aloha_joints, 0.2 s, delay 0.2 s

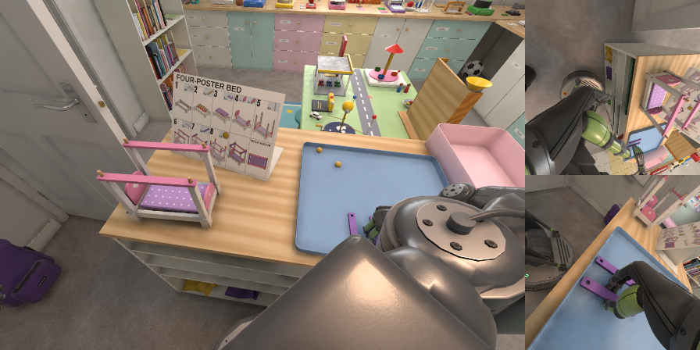R joints 77 130 -128 109 139 -39 -109, 90 -473 19, -1 0 -100, 72 69 -1, 16, tips 15 30 124, 24 60 125, 6 61 125, -10 40 63, -22 40 56. L joints -48 111 32 97 148 -61 81, 429 266 247, -7 -98 -18, -15 -17 97, 96, tips 15 12 123, 21 -106 124, 4 -106 125, -13 -107 122, -28 -104 102. Torso joints 447. Base. Head -37 49. Camera 81 -47 612, 52 -39 -76, -61 -80 0
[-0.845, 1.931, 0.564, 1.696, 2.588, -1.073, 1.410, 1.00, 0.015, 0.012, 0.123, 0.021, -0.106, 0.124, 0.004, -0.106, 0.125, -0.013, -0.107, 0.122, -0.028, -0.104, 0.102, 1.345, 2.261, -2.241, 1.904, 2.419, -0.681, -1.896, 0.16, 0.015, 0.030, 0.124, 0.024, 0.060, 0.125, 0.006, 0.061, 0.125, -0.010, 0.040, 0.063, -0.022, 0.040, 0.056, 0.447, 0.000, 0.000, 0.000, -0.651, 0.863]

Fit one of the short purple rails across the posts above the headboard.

[-0.841, 1.931, 0.565, 1.696, 2.588, -1.076, 1.413, 1.00, 0.015, 0.012, 0.123, 0.021, -0.106, 0.124, 0.004, -0.106, 0.125, -0.013, -0.107, 0.122, -0.028, -0.104, 0.102, 1.254, 2.270, -2.142, 1.973, 2.438, -0.670, -1.854, 0.01, 0.016, 0.043, 0.121, 0.023, 0.055, 0.124, 0.006, 0.056, 0.124, -0.010, 0.040, 0.059, -0.021, 0.041, 0.053, 0.445, 0.000, 0.000, 0.000, -0.650, 0.863]
